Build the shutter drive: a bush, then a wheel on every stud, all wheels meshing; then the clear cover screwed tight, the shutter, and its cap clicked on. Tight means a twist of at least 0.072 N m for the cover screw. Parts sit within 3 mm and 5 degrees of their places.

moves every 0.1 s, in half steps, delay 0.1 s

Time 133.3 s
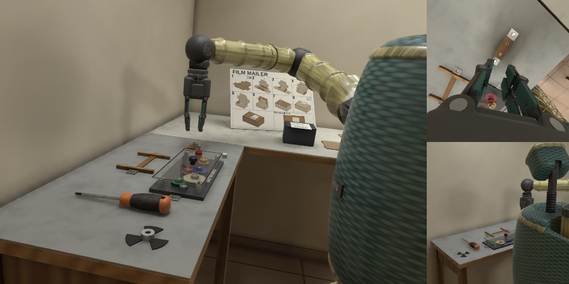C514 R488552497500600499599500511028e585497569

R500522502
R500506498
R500500498500500500500
hold
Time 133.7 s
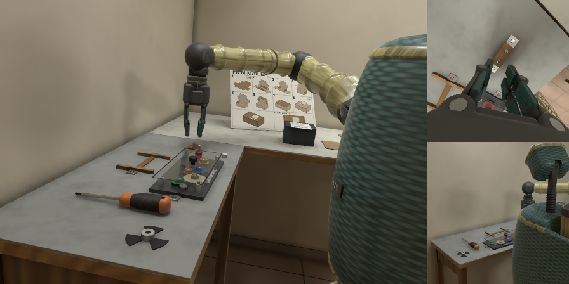C514 R488557499500600500599500512028e586499570

R500502498500500500492
R500510498
R498522500
R498534500
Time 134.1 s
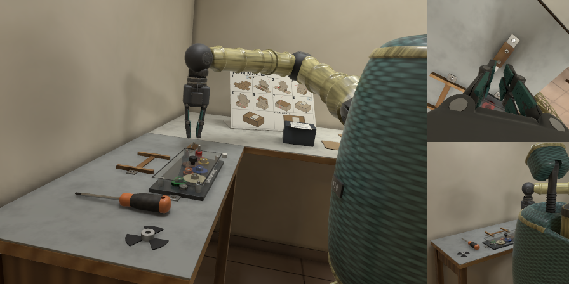C514 R488558499500600500599500512020e585499570

R500540500
R500534500
R500524498
R500514498
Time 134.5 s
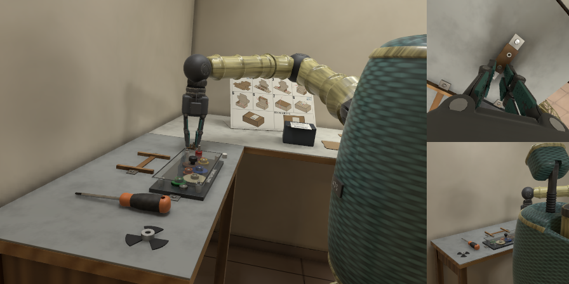C514 R488566499500600500599500512020e585501570

hold
hold
R500498500500500500488
hold
hold
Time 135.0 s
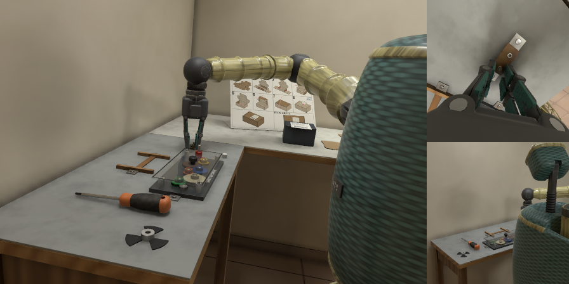C514 R488568499500600500599500512020e585501570

hold
hold
R500498498500500500497
R500498498500500500506
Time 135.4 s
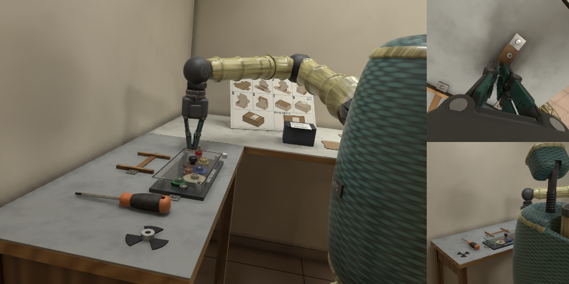C514 R488568499500600500599500512008e585501570

hold
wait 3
R500492500
R500486500
R500484498
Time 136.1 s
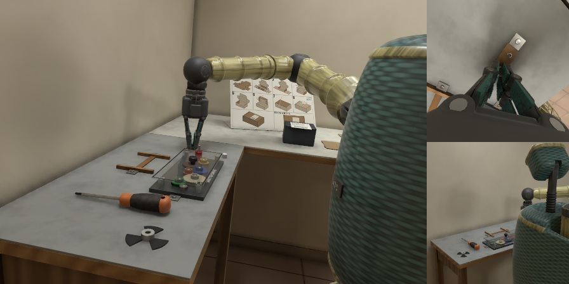C514 R488567499500600500599500512008e585501570

R500482498
R500474498
R500464498500498500500
R505450491500486500500
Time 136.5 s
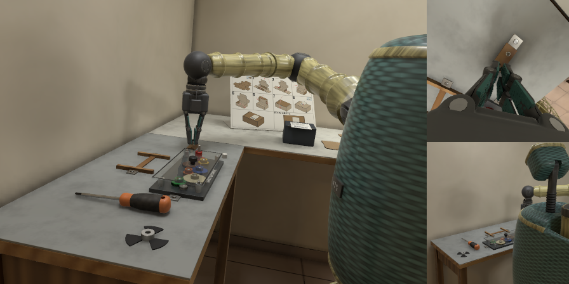C514 R488563499500600500599500512008e585500570

R512444484500470500500e502490498
R518456474500446500500e498492498
R523474467500424498500e496494499
R526488463500414498500
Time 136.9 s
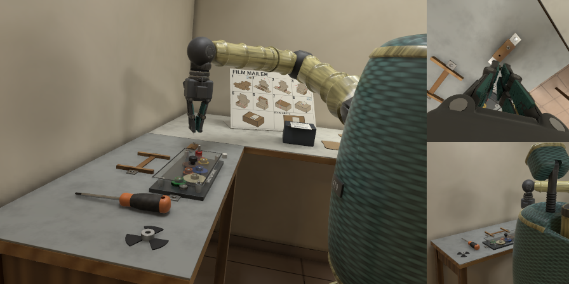C514 R490552496500600500594500535008e586498570

R528494462500414500500
R530498462500414500500
R530500464498414498500
R528500464498414498500
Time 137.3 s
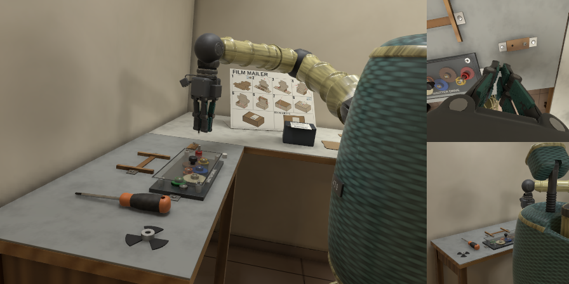C514 R495550489500600500560500580008e585496569

R528500462498414500500
R530500462498412500500e494502499
R528498462500414500500e490500499
R528500462500414498500
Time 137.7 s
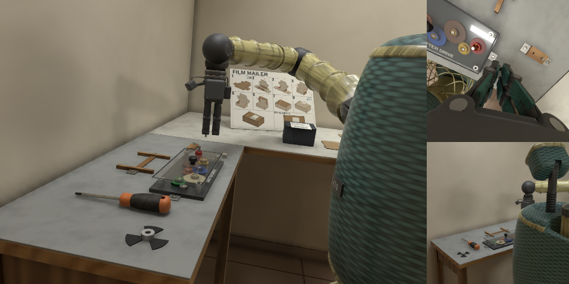C514 R503550480500600500490500599008e584496569

R530502460498420498500
R528510462498446500500
R525520467500472500500
R515528480500488500500
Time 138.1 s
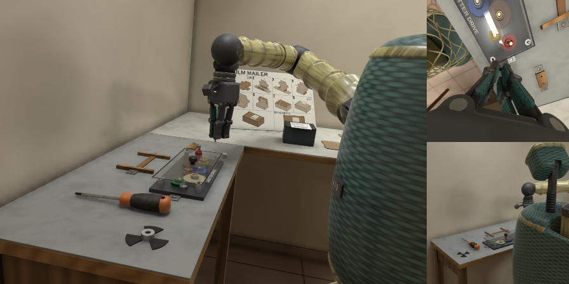C514 R509551472500600500439500579008e581494568

R505528493
R502518498
hold
hold
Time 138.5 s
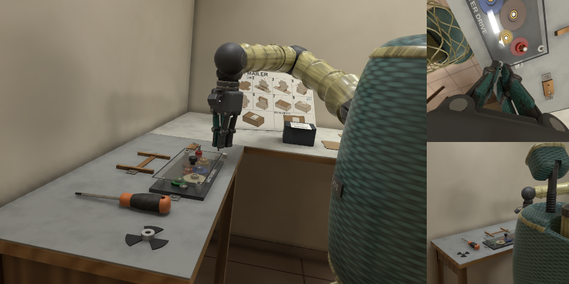C514 R511557469500600500435500576008e579494568

hold
hold
hold
R498500500
R498502502
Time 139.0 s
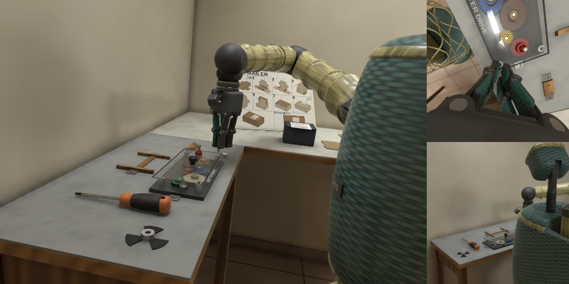C514 R511557469500600500435500576008e579494568

R498506502
R500510500
R500510498
R500510498
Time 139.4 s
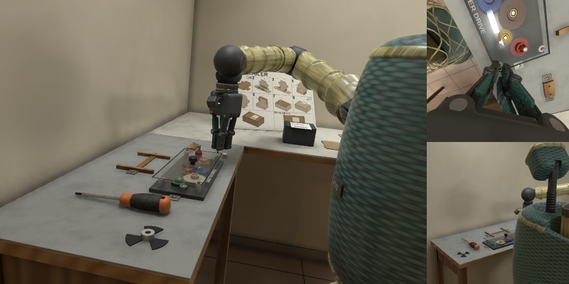C514 R511559470500600500435500576008e579495568

R500510500
R500510500
R500510500
R500510500
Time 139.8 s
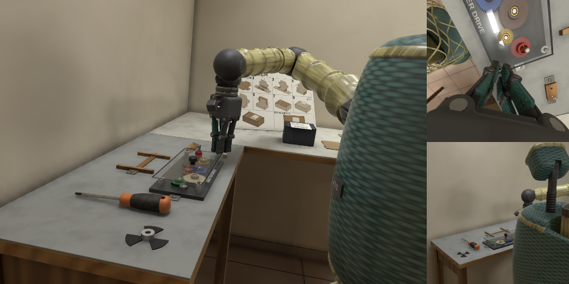C514 R511561470500600500435500576008e579495568

R500506498
R500500500
hold
hold
hold
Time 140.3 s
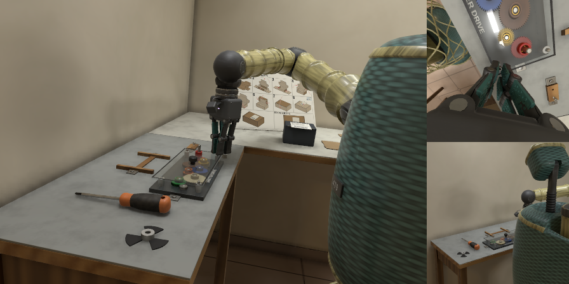C514 R511562470500600500435500576008e579496568

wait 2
R503500496500526500500
R505500495500556500500
R505500491500578500500
R504500488500592500500
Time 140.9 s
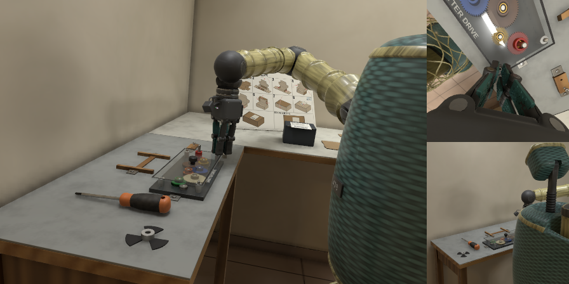C514 R511562469500600500459500591008e579495568

R502500488500596500500e489486492
R500500488500598500500e489484492
R498500488500598500500e489484494
R496500489500598500500e487482492
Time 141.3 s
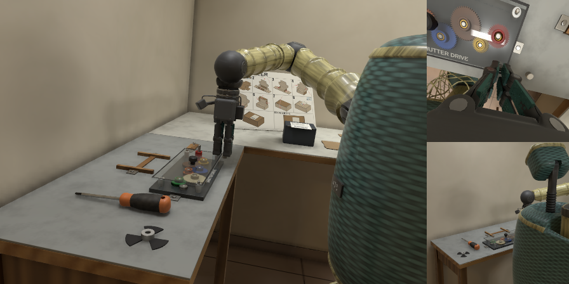C514 R511562466500600500531500595008e577491566

R494500489500598500500e489480492
R491500491500600500500e489478490
R491500493500602500500e489480490
R489500494502604500500e489480492
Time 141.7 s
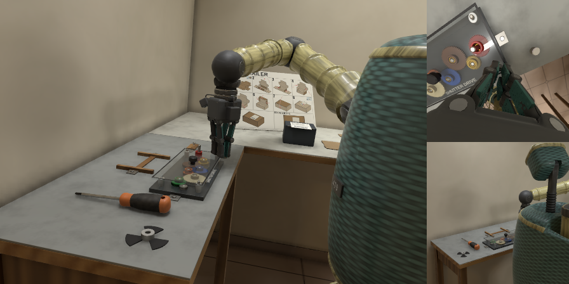C514 R510562464501600500588500548008e574487564

R488500496502604502500e491482491
R488500498502602502500e497482493
R490500503500602502500e499484492
R489500504500604500500e501484494
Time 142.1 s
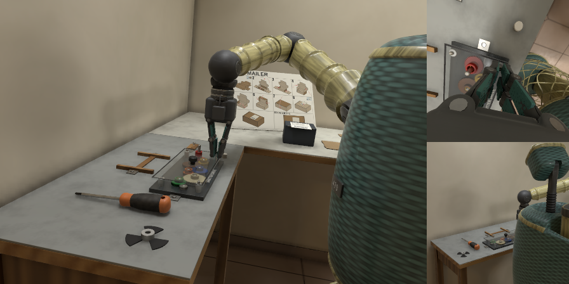C514 R508562464500600500598500482008e573483563

R491500507502604500500e499486494
R491500507502604500500e503488496
R493500509502606500500e505486497
R496500512502608500500e508488497
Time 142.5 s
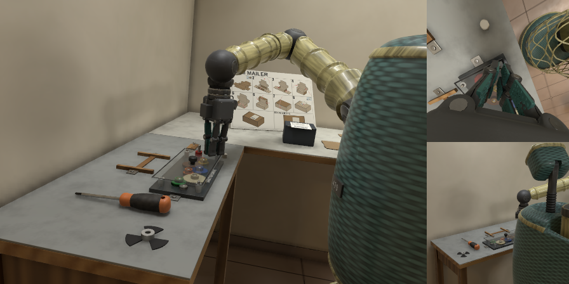C514 R505562465500600500557499418008e573480562

R498500512502606500500e510488497
R500500512502604500500e512490498
R503500510502604500500e510490497
R504500511502602500500e512490500
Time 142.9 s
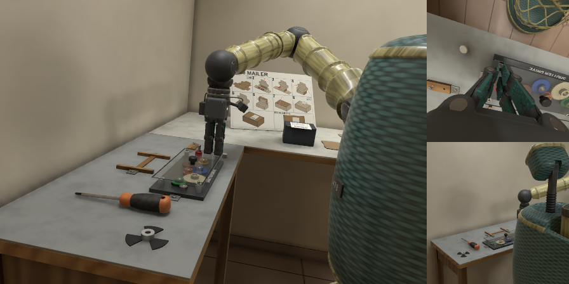C514 R505562468500600500470500405008e576478562

R507500509502604500500e514490500
R509500507502604500500e514490498
R511500506500602500500e516490498
R512500504500602500500e513486496
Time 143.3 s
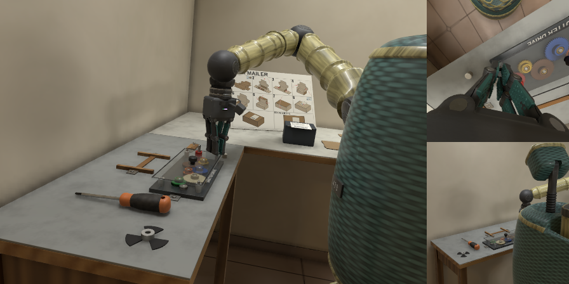C514 R506562470500600500416500445008e579476562

R512500502502596498500e507484495
R510500501502580498500
R506500499500556500500
R504500501500526498500
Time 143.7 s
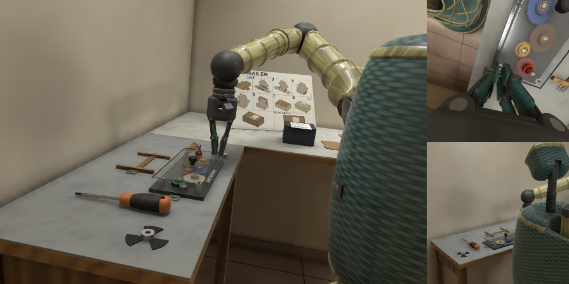C514 R509562470500600500401500517008e582474561

R502500500500506498500
hold
hold
R498500502502474500510
R494500501500444500507e492510501
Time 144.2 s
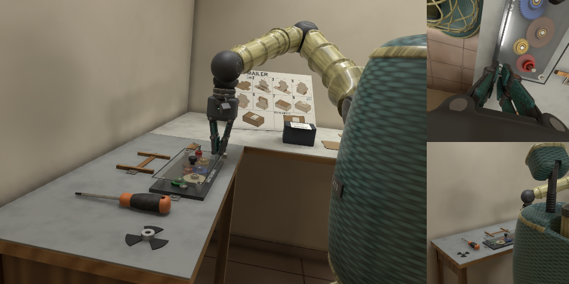C514 R509562470500600499403500524008e582472561

R490500499500420498500e487516506
R488502498500404498500e483516504
R489502494500398500500e484510502
R491502493500398500500e484508500
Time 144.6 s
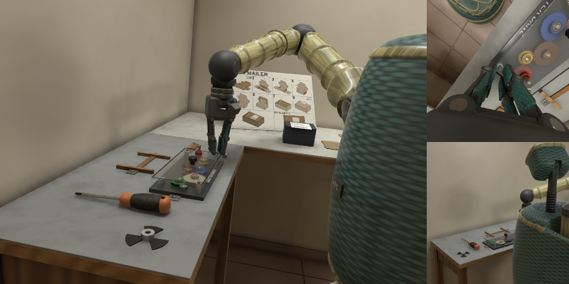C514 R507562471500600500405500468015e580475561

R491500491500398500500e484508500
R494500489500396500500e484508500
R496502487500396500500e482508499
R498500488500396498500e482508499
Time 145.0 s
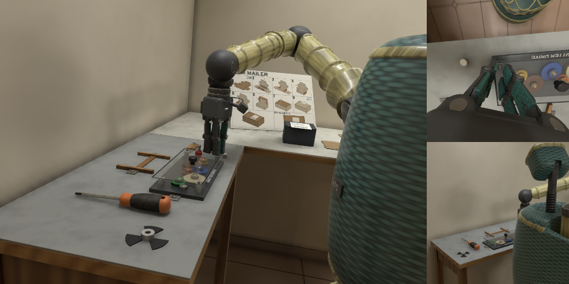C514 R505562469500600500455500411015e577477561

R500502486500392498500e484506500
R502502486498392500500e490508501
R506502487498394500500e492512503
R508500489500394498500e491514505
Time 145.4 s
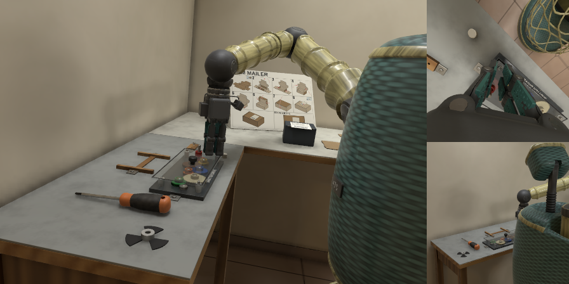C514 R505562466500600500533500406015e574478561

R509500491500394498500
R509502493500394498500
R511502494500396500500
R513502496498398500500e503522507
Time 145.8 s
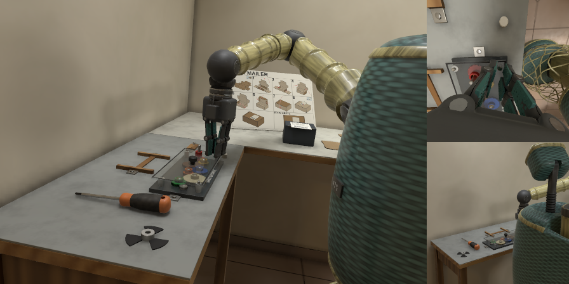C514 R507562464500600500591500458016e572481562

R512502498498396498500e504526511
R512502502500398498500e505522509
R512502504500398500500e509520507
R511502506500398500500e511522510
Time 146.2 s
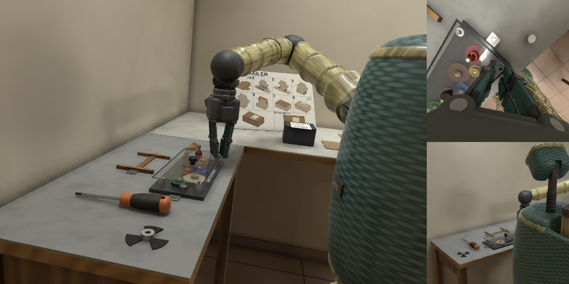C514 R509562464500600500594500534016e574485564

R511500508500400498500e509522509
R507500507500400498500
R503502508500402500500
R503502510500402500500
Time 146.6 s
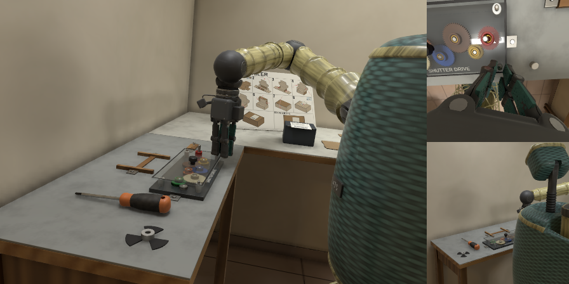C514 R511562466500600500544500590015e576490566

R501502510500402498500
R499502510500402498500e505520507
R499502510500412498500
R497502508500426498492
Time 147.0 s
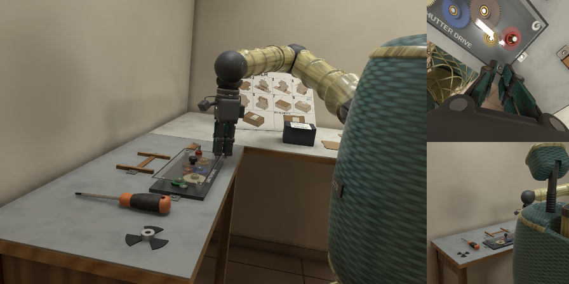C514 R511562468500600500481500598015e578494567

R498502502500468500500
R501502496500522500500
R503502492500562500500
R504500488500588500500
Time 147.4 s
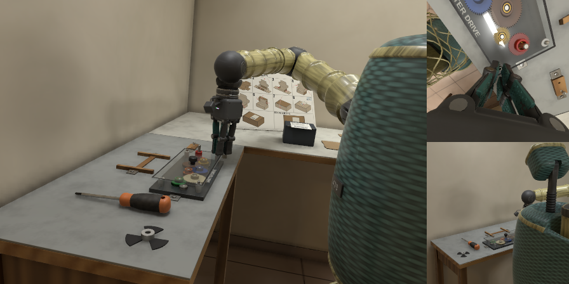C514 R511562469500600500451500587008e579495568

R502502486500600500497e489486494
R500502488500602498500e485484492
R498502488500600500500e485482490
R496502487500600500500e487480492
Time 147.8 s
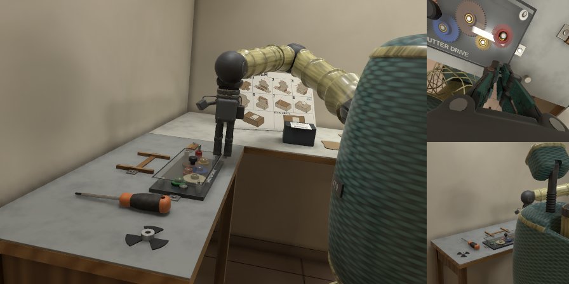C514 R511562467500600500509500600008e577492567

R494502489500600500500e485478490
R491502491502602498500e483474489
R491502493500600500500e488478488
R489502494502602500500e487478490
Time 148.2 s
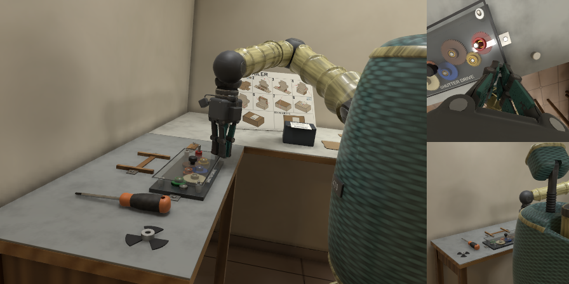C514 R510562465500600500575500567008e575487565

R488502496502604500500e487480490
R488502498502604500500
R488502502502604500500
R489502504502604500500e497482493
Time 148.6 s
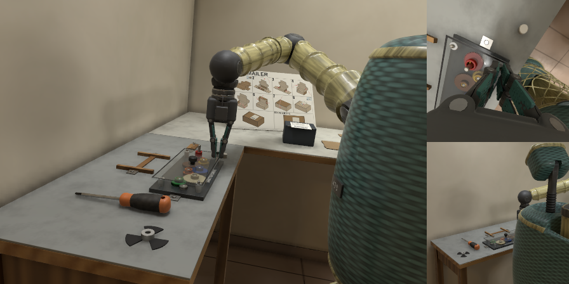C514 R508562464500600500599500486008e573483563

R489502506502606500500e499486496
R491502509502606500500e499486494
R493502509502606500500e503486496
R494502511502604498500e505486497
